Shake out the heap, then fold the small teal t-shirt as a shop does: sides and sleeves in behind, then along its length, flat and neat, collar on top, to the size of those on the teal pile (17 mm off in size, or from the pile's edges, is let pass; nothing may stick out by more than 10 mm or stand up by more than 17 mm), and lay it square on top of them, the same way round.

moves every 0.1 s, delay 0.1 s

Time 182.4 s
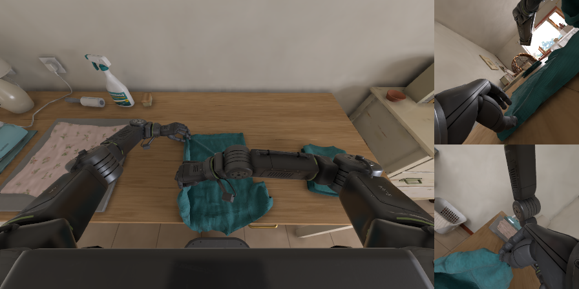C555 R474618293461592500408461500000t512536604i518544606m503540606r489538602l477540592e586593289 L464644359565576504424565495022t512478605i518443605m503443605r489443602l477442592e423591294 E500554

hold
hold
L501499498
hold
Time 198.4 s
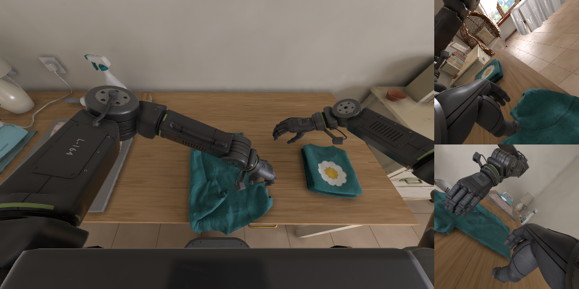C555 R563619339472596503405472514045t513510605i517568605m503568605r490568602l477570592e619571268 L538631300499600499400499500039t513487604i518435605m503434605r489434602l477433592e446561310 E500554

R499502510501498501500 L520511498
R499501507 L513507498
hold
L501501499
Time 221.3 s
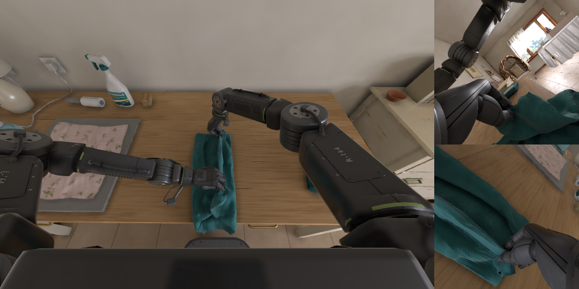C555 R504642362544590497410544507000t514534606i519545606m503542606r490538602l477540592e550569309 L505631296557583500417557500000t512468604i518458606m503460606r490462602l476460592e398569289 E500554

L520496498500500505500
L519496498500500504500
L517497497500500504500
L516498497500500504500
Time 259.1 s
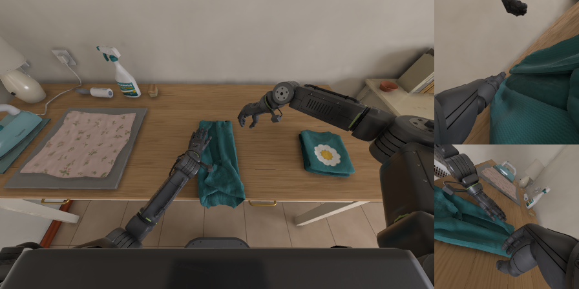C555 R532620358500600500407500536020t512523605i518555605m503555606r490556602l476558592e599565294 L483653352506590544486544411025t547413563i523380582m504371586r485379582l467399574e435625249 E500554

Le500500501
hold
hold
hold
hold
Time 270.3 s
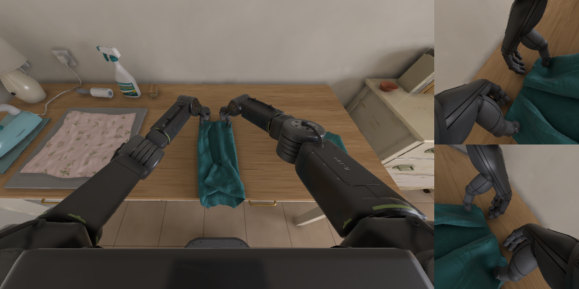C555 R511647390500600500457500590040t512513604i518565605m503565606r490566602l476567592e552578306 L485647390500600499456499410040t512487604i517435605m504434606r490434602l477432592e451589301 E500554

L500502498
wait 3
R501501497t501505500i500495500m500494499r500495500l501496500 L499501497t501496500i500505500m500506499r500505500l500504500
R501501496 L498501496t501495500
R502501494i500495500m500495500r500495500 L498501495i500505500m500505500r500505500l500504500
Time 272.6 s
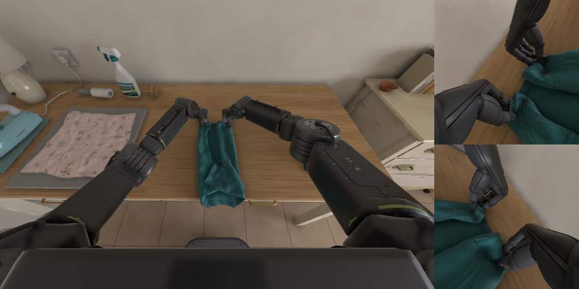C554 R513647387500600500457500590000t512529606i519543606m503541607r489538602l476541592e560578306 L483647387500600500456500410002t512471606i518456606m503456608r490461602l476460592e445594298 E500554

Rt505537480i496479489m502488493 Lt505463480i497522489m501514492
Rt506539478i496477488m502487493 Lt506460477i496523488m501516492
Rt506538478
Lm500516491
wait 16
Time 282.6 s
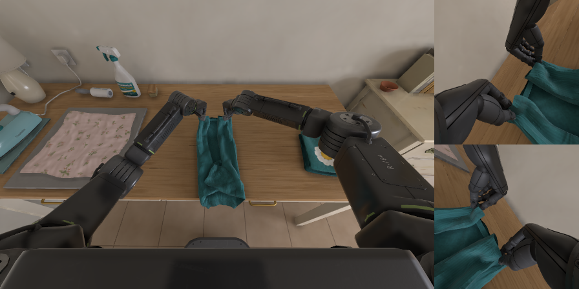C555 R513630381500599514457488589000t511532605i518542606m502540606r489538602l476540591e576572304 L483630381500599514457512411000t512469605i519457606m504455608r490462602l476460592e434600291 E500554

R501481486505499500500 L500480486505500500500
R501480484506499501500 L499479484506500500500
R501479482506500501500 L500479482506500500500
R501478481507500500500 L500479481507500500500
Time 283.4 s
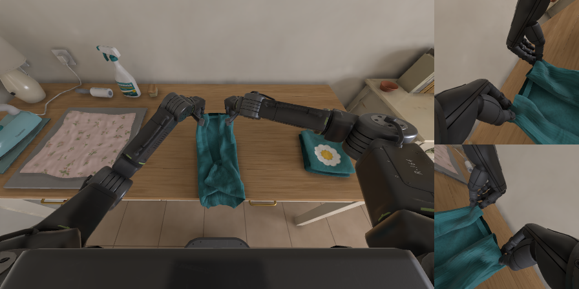C555 R514616371500596528455474586000t511532605i518543606m502541606r489538602l476540591e588569300 L483617371499596528457525413000t512469605i518457606m504455608r490462602l476460592e427604285 E500554

R503485476508499500500e515499491 L500485475508500500500
R502487477508499500500 L499487476508499500500
R502489477508499500500 L500489476508499500500
R502491479507499500500 L500490477508499500500
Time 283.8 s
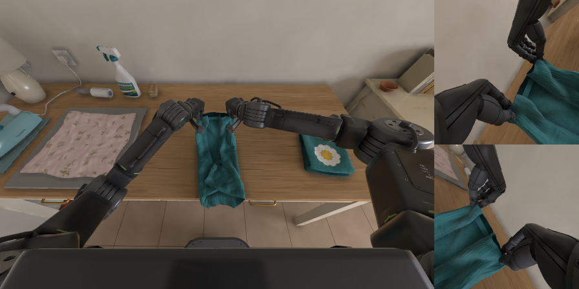C555 R515612364499593537455466583000t511532605i518543606m502541606r489538602l476540591e594569297 L483612363499593537458533416000t512469605i518457606m504455608r490462602l476460592e423607280 E500554

R501492480507499501500 L500492479507499500500
R501494482506499501500 L500494481506499500500
R501495483506499500500 L500495483506499500500
R501496486505499500500 L500496485505499500500
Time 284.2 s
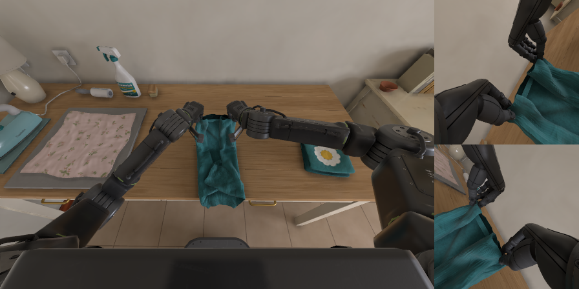C555 R515609358498590544454460579000t511532605i518543606m502541606r489538602l476540591e597571294 L483609357499590544459539418000t512469605i518457606m504455608r490462602l476460592e421610275 E500554

R501498490 L499497489
hold
R500499498
L500500499
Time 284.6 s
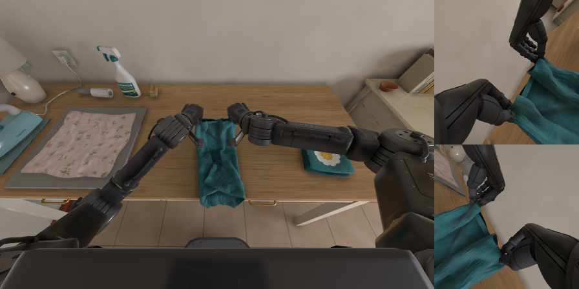C554 R515608355498588548453457577000t511532605i518543606m502541606r489538602l476540591e599572292 L483608354498588548460543419000t512468605i518457606m504455608r490462602l476460592e420611272 E500554

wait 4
L500500500
hold
hold
hold
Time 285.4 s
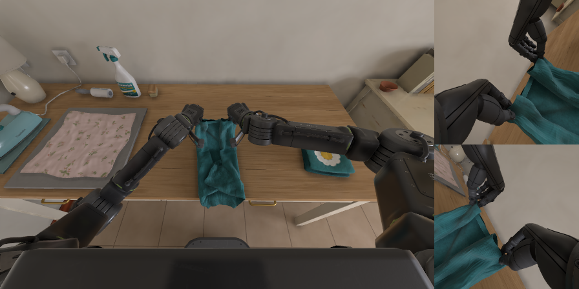C555 R515608355498588548453457577000t511532605i518543606m502541606r489538602l476540591e599572292 L483609354498588547460543419000t512468605i518457606m504455608r490462602l476460592e420611272 E500554

B499500500
B491499500
B477498500
B461496499
L500496493 B450495499
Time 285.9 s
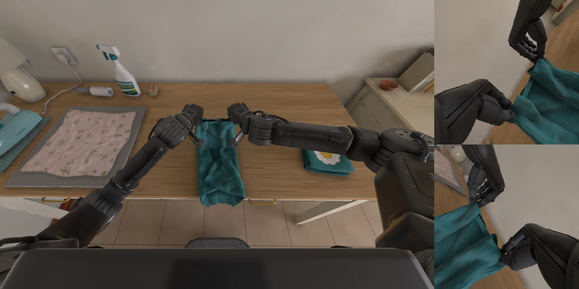C555 R515609354498588547453458578000t511532605i518543606m502541606r489538602l476540591e599572289 L483609353499588547460542419000t512468605i518457606m504455608r490462602l476460592e420611269 E500554

B445495499
B448495499
B457496499
B472497500
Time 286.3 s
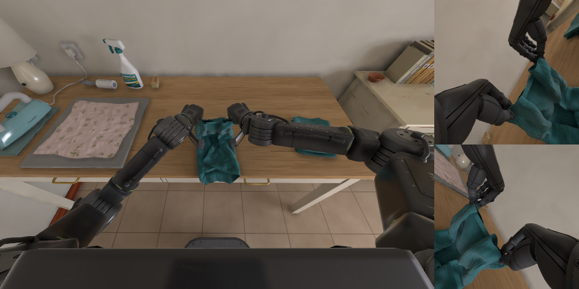C554 R515608355498588548453457577000t511532605i518543606m502541606r489538602l476540591e599572290 L483608354498588548460543419000t512468605i518457606m504455608r490462602l476460592e420612270 E500554

hold
hold
hold
hold
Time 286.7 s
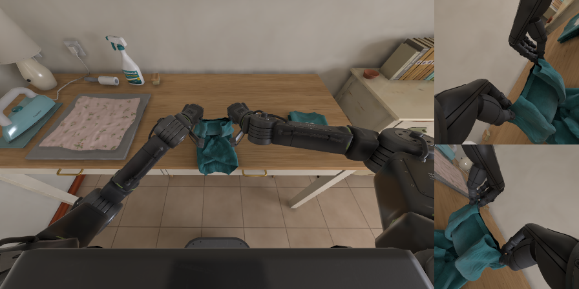C554 R515608356498588548453457577000t511532605i518543606m502541606r489538602l476540591e599572293 L483608355498588548460543419000t512468605i518457606m504455608r490462602l476460592e420611273 E500554

hold
hold
hold
hold
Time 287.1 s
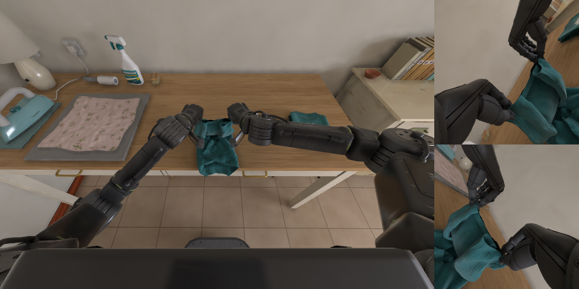C554 R515608355498588548453457577000t511532605i518543606m502541606r489538602l476540591e599572292 L483608354498588548460543419000t512468605i518457606m504455608r490462602l476460592e420611272 E500554

hold
hold
hold
R500500496501500500500 L500500495501500500500
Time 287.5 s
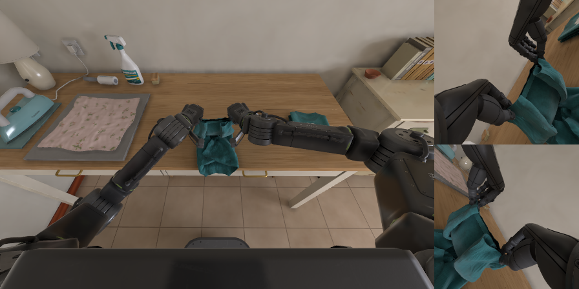C555 R515609355498588548453457577000t511532605i518543606m502541606r489538602l476540591e599572292 L483609354498588547460543419000t512468605i518457606m504455608r490462602l476460592e420611272 E500554

R500502493502500500500 L500501493502500500500
R501503491503500500500 L500503491503500500500
R501504489504499500500 L500504489503499500500
R501505488504499500500 L501505487504499500500
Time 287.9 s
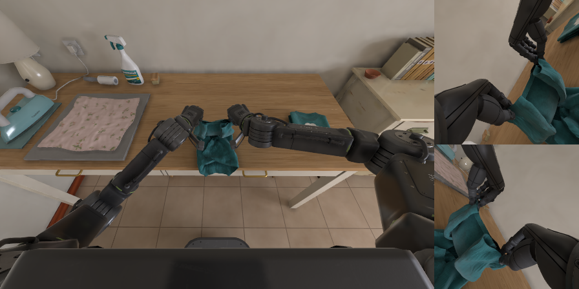C555 R515609354498587549453456577000t511532605i518543606m502541606r489538602l476540591e600573291 L483609353499587549460544420000t512468605i518457606m504455608r490462602l476460592e420612270 E500554

R501506487504499500500 L501505486504499501500
R501507486504500500500 L501506486505499501500
R501507485505500500500 L501507485505499501500
R501509485506499500500 L501509484505499500500t506465479
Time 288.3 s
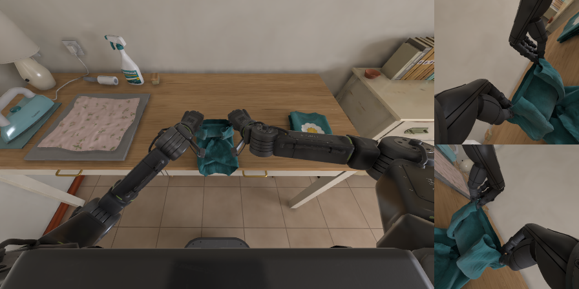C555 R516611350497585553453452574000t511532605i518543606m502541606r489538602l476540591e601576289 L483611349497585553460548422000t512465604i518458605m504457607r490462602l476460592e419614266 E500554

R501510485506499501500 L501509484506499500500
R502511485506499501500 L501510483506499500500
R501511484506499500500 L501511483506499501500
R501512484507499500500 L501513483506500501500
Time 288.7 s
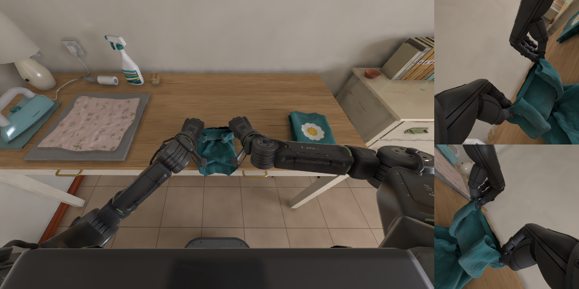C555 R516614346496581558452447570000t511532605i518543606m502541606r489538602l476540591e602580286 L483614344497581558461553424000t512465604i518458605m504457607r490462602l476460592e419617259 E500554

R501514484507499500500e502512490 L501513484507500501500
R501516485507499501500e502512490 L501515484507499500500
R501516485507499501500 L501516484507499500500
R501517486507499501500 L502517485507499500500
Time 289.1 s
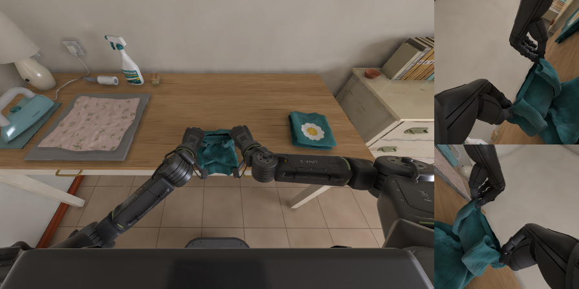C554 R517618342496577564452443566000t511532605i518543606m502541606r489538602l476540591e603584282 L484618340496577563461557428000t512465604i518458605m504457607r490462602l476460592e418620251 E500554

R501517487507499500500 L502517486507499501500
R501516489507499500500 L501517487507499501500
R501515490506499500500 L501516488506499501500
R501515491506499501500 L500515490506499500500
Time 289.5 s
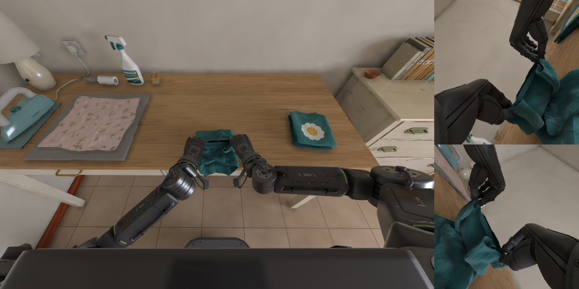C554 R517623338494572570452437561000t511533604i518543606m502541606r489538602l476540591e604589278 L484623335495572569462563432000t512465604i518458605m504457607r490462602l476460592e420622242 E500554

R501514492506499501500i496476487 L501514491506499500500
R501514493506500501500 L500514492506499500500e505502483
R501512494506500500500 L501513492506499501500
R500512494505500500500 L500513493506499501500
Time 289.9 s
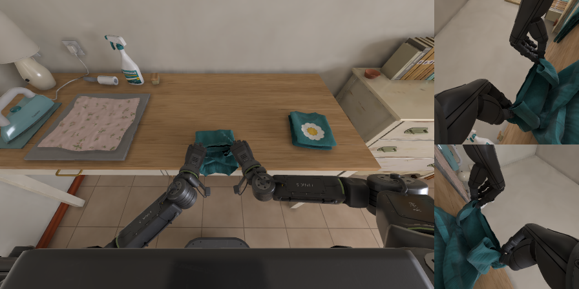C554 R518629335493566575451432555000t511533604i519542606m502541607r489538602l476540591e603592275 L485628332493566575462568437000t512465604i518458605m504457607r490462602l476460592e422623235 E500554

R500511495505499500500 L501511494505499500500
R500510495504499501500 L500510495505499500500
R500509496504499501500 L500509496504500500500
R500507497504499500500 L500508496504500501500
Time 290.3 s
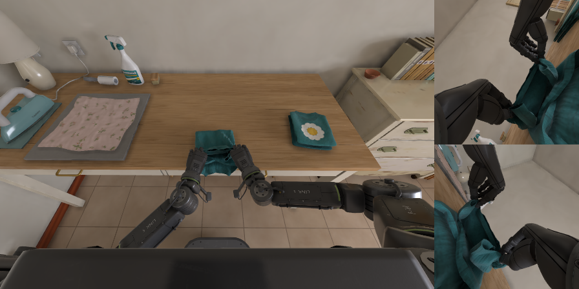C554 R518632334493562578451429551000t511533604i519542606m502541607r489538602l476540591e602595274 L485632331492562578462571440000t512465604i518458605m504457607r490462602l476460592e424624231 E500554

R500506498 L501507497
R500503498502500500500 L500505497502500500500
L500502498
R500500499
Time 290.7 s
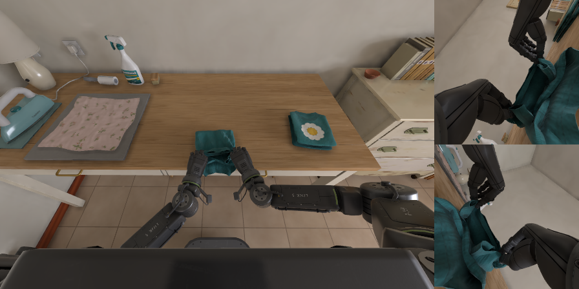C554 R518635333492558581451427548000t511533604i519542606m502541607r489538602l476540591e602597273 L485635330492558581462573443000t512465604i518458605m504457607r490462602l476460592e425624229 E500554

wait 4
R500500500
hold
hold
hold
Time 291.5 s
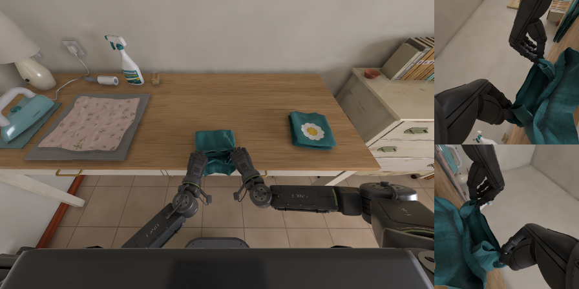C554 R518635333492558581451427548000t511533604i519542606m502541607r489538602l476540591e601597273 L485635330492558581462573444000t512465604i518458605m504457607r490462602l476460592e425624228 E500554

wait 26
R500500497501500500500 L500501497501500500500
R500501494502500500500 L500502495
R500503491e499501499 L500504492502500500500
R501505490503500500500 L500505490503500500500
R501506489503500500500 L500507489503499500500
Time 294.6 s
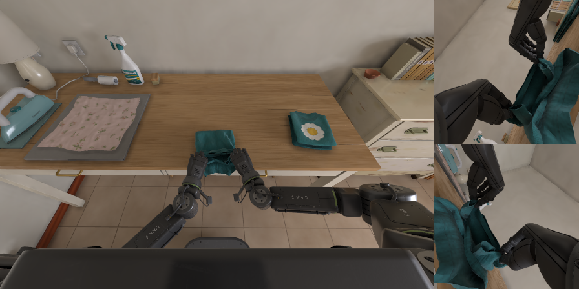C554 R518636332492557582451426547000t511533604i519542606m502541607r489538602l476540591e601597272 L485636329492557582462574444000t512465604i518458605m504457607r490462602l476460592e425624227 E500554

R501508488504500500500 L500508488504499501500
R501508488504500501500 L500508488
R501509488504500501500 L500509489504500501500
R501509489 L500509489504500500500
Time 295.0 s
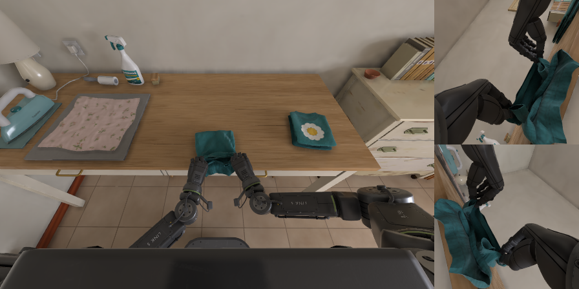C554 R518638329492554584452424544000t511533604i519542606m502541607r489538602l476540591e601599271 L485638325491554584462576447000t512465604i518458605m504457607r490462602l476460592e425623225 E500554

R501509490503500500500 L500509490
R501508492503500500500 L500508492503500500500
R501507493 L500506494
L500504496
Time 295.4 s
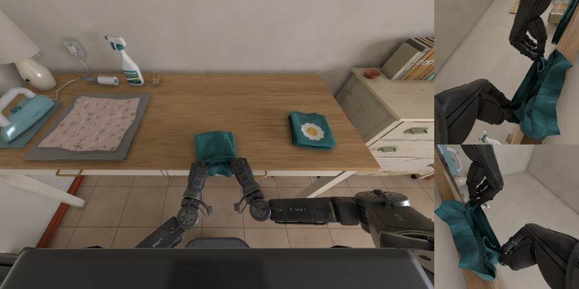C554 R519641326491551585452423542000t511533604i519542606m502541607r489538602l476540591e600601269 L485641322491551585462577450000t512465604i518458605m504457607r490462602l476460592e424623224 E500554

R500502497501500500500 L499502497
hold
hold
hold
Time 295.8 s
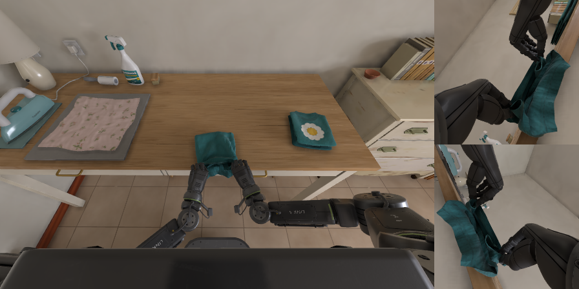C554 R519642325491550586452422540000t511533604i519542606m502541607r489538602l476540591e600602268 L485642321491550586461578451000t512465604i518458605m504457607r490462602l476460592e423623224 E500554

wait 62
R500496500499500500500 L500496499
R500492500498500500500 L500492500499500500500
R500488501497500500500 L500488500497500500500
R500486501496500499500 L499486501496500500500
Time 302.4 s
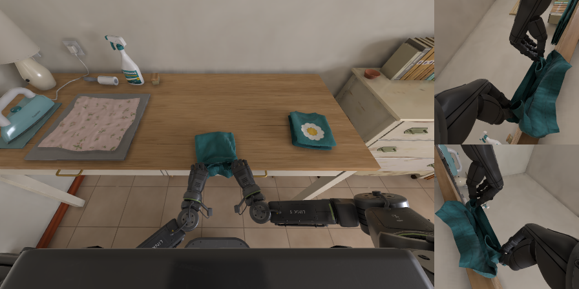C554 R519642325491550586452422540000t511533604i519542606m502541607r489538602l476540591e600601268 L485642321491550586461578451000t512465604i518458605m504457607r490462602l476460592e423623224 E500554

R500484501495500499500 L499484501495500499500
R500482501495500499500 L499482502495500499500
R499480502494500500500e508488506 L500481501495501499500
R500479503494500500500 L500479502495501499500
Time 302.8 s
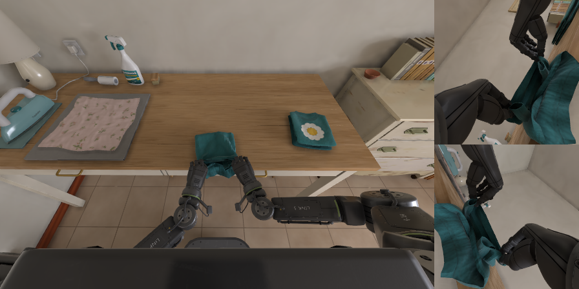C554 R519637325492555583451425545000t511533604i519542606m502541607r489538602l476540591e603599269 L485637322491555583462575446000t512465604i518458605m504457607r490462602l476460592e424623222 E500554

R499479504495500500500 L500479503495500499500
R499479504495500499500 L499479504495500499500
R499480505496500499500 L499480505496500500500
R499481505496500499500 L499481505496500500500
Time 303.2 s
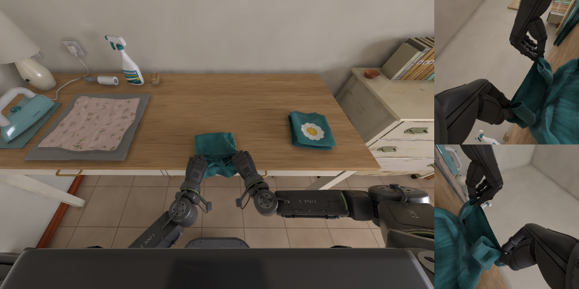C554 R519631326492560580452428549000t511533604i519542606m502541607r489538602l476540591e605595271 L485631323492559580462573442000t512465604i518458605m504457607r490462602l476460592e425623223 E500554

R499482505496500500500 L499482505496500500500
R499484505496500500500 L499484505496500499500
R499487504 L499486504
R499489503498500500500 L499489503498500500500
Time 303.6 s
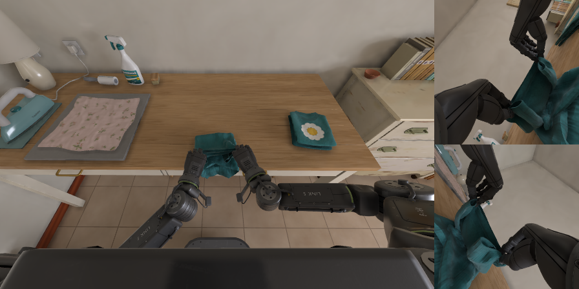C554 R519624328492564576451431553000t511533604i519542606m502541607r489538602l476540591e606592272 L485624325492564577462569438000t512465604i519458605m504457607r490462602l476460592e424623227 E500554

R499492502 L499492502
L499496501499500500500
hold
hold
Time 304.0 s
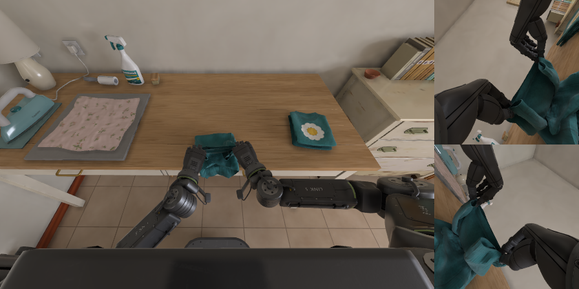C554 R518622329492566575451432555000t511533604i519542606m502541607r489538602l476540591e607590273 L485622326492565575462568437000t512465604i519458605m504457607r490462602l476460592e423623229 E500554

hold
R500501496 L500500496
R500502494 L500501494501500500500
R501503491501500499500 L501502491
R501503490 L501503490502499500500
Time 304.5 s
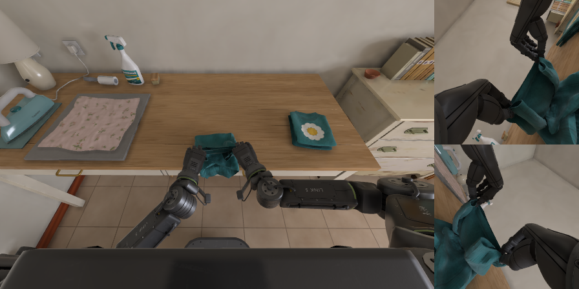C554 R519622328492566575451432555000t511533604i519542606m502541607r489538602l476540591e607591273 L485622325493565575463568437000t512465604i519458605m504457607r490462602l476460592e423623229 E500554

R501504490502500500500 L501504490
R501505490502500500500e500502497 L501506491502499500500
R501507491503500500500 L500507492503500501500
R501509492504500500500 L500509492504500501500
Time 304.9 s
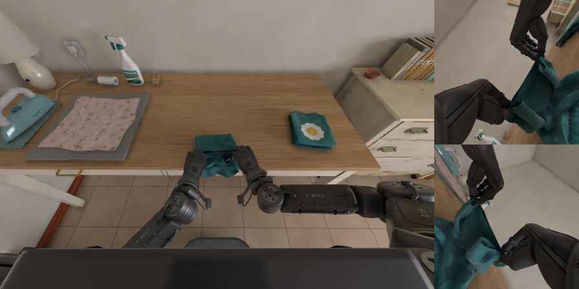C554 R519623326492565576451431553000t511533604i519542606m502541607r489538602l476540591e607592271 L485623322492564576463569438000t512465604i519458605m504457607r490462602l476460592e424623225 E500554

R500512493504500500500 L500511492504500500500
R500514493505500501500 L500513493504500500500
R500515493505500501500 L500516493504500500500
R500516493505500501500 L500516494505500501500
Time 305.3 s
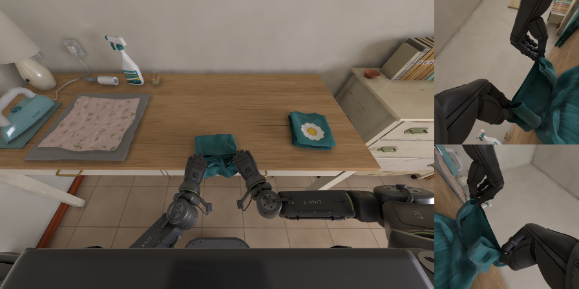C554 R519628324492560579451428550000t511533604i519542606m502541607r489538602l476540591e606594270 L485627320492560579463572442000t512465604i519458605m504457607r490462602l476460592e425623220 E500554

R500516494505500500500 L500517494505500501500
R500516495505500500500 L500517495505500501500
R500516496505500500500 L500516496505500500500
R500516496505500500500 L500515496505500500500
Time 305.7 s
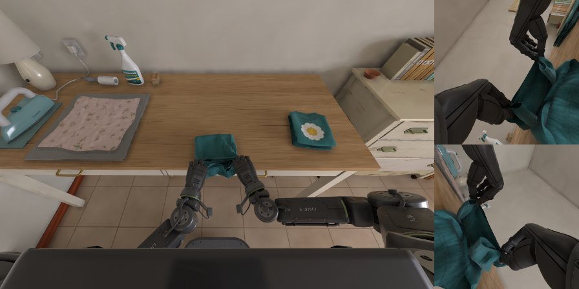C554 R519632322492556582451426546000t511533604i519542606m502541607r489538602l476540591e605597268 L485632319491556582462574445000t512465604i519458605m504457607r490462602l476460592e426622217 E500554

R500515496505500500500 L500515496505500500500
R500514496504500501500 L500514496504500501500e499501502
R500513496504500501500e495509493 L500514497504500501500e499501503
R500512497504500501500e495510492 L500513497504500501500e499501504
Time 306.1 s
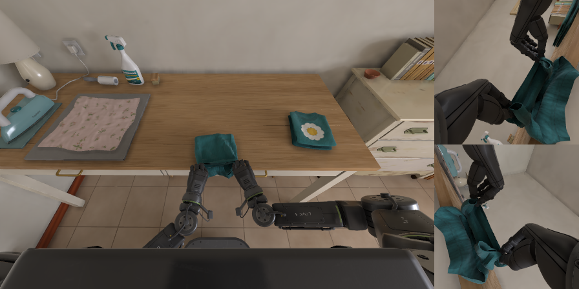C554 R519638321492551586452423541000t511533604i519542606m502541607r489538602l476540591e603600267 L486638318491551586462577450000t512465604i519458605m504457607r490462602l476460592e425622218 E500554

R500511498504500500500 L500511498504500500500
R500510498504500500500t507536479 L500510498504500500500
R500509498503500500500 L500509499
R500508498502500500500e497506494 L500508499502500500500
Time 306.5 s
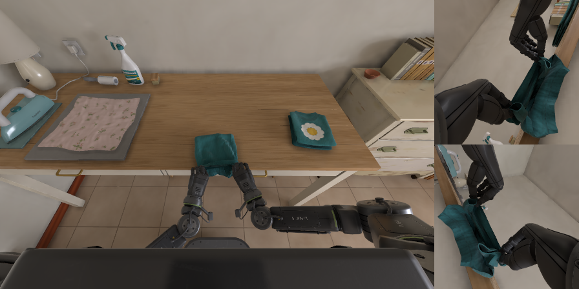C554 R520642321491547588452421538000t511533604i519543606m502541607r489538602l476540591e601603265 L486641318491547588461580453000t512465604i519458605m504457607r490462602l476460592e425622220 E500554

R500505499e498505494
L499502499501500500500
hold
hold
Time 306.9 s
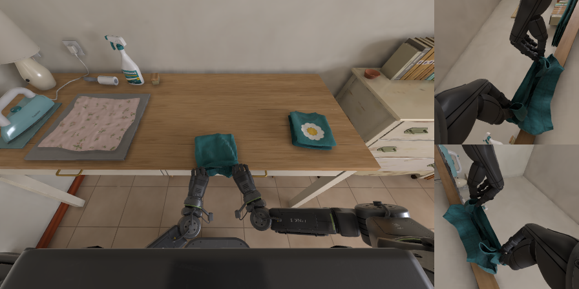C554 R520643321491546588452420537000t511534604i519543606m502541607r489538602l476540591e600605263 L486643317491546588461580454000t512465604i519458605m504457607r490462602l476460592e424623221 E500554

L500499499
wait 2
R500499499501500500500t506532482i496479489m502489493r500501500l500501501 Lt505469482i497519490m501512493r500498500l500499500
Rt504517492i498491496m501498497r500507501l499506501 Lt503484492i498506497m500503496r499493501l499494500
Rt502499499i499507500m500511500r500511501l499510501 Lt502503499i499494499m501491499r499488501l499488501
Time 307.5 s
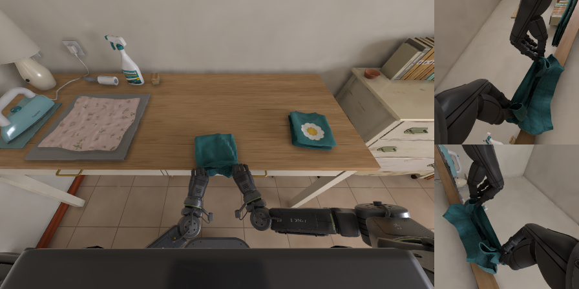C554 R520643321491546588452420537000t511534604i519543606m503542607r489539602l476541592e600605263 L486643317491546588461580455000t511465604i518458606m501457606r490461602l476460592e424623221 E500554

Rt501491501i499510500m500511499r500512500l500511500 Lt502511500i500488500m501490499r500485501l500488500
Rt502489501i499511499m501510499r500507499 Lt502513501i500489499m501491499r501491500
Ri499507499m501504499r500506499l501505499 Li500492500m501496499l501495499
Rt500497500i500502500l501504499 Lt500503501i500498500m501499500r500499499
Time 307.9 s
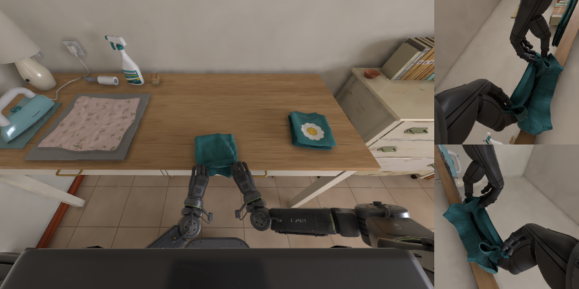C554 R520643321491545589452420536015t513526605i518554605m504554606r489551602l476553592e600605263 L486643317491546588461580455015t513474604i518446605m503446605r490447603l476447592e424622221 E500554

Ri500499500m500499500 Ll501498500
Rt500501500 Lt500499500i500502500
Lt500499500
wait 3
R500497494t500494500i500505500m500506500r500505500l500505500 L500497494t500506500i500494500m500494500r500494500l500494500
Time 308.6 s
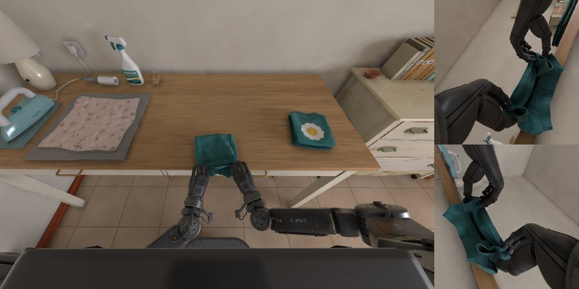C554 R520643321491545589452420536016t513525605i518554605m504553605r489554602l477556591e600605263 L486643317491546588461580455016t513475605i518447605m504446605r489446602l477445592e424623221 E500554

R500494490499500500500t500489500i500511500m500511500r500510500l500511500 L500495490t500511500i500488500m500489500r500490500l500489500
R501494485499500501500t500484500i500515500m500514500r500511501l500514501 L500494485t500516500i500484500m500486500r500485500l500485500
R501495484499500502500t500483500i500517500m500516500r500514501l500516499e506500489 L501495484500501498500t500517500i500483500m500484500r500483500l500486499
R502497485499499504500t500483500i500516500m500517500r500515501l500514497e505502487 L501497485501501495500t500517500i500484500m500484500r500485500l500487498
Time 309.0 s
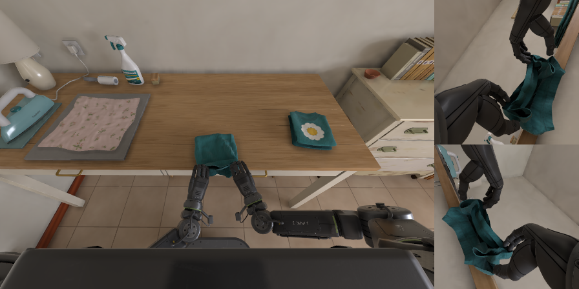C554 R520642318491546588453420537042t513512605i518567605m504566606r489565602l476570592e601604262 L486642314491546588461580454043t513488605i518433605m504433605r489433602l477431592e424622219 E500554

R502498488499498507500i500511500r500514499e504502487 L500498488501502493500r500489500
R501499490499498509500 L500500490501502491500m500494500
R501499492499498511500 L499500492501503490500l500497499
R501500492499498511500r500501500 L499500492501503489500
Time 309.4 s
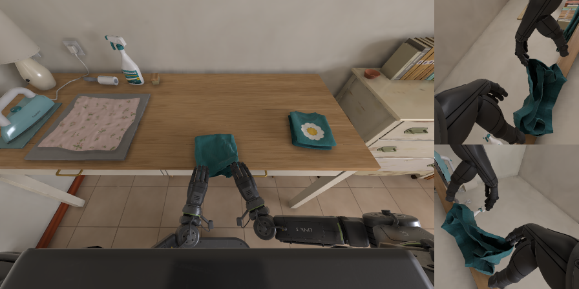C554 R520641314486547587458417537070t513498605i518580605m504580606r489581602l477581589e603605258 L486641311496545589467583456070t513502605i518420605m504420605r489419602l477420590e421621218 E500554

R502500493499497512500e502501492 L499500493500503488500
R502501494498497512500e502503488 L500500493500502487500
R502501494498497512500 L499500494501502487500
R501500495498497512500 L499501494501503488500
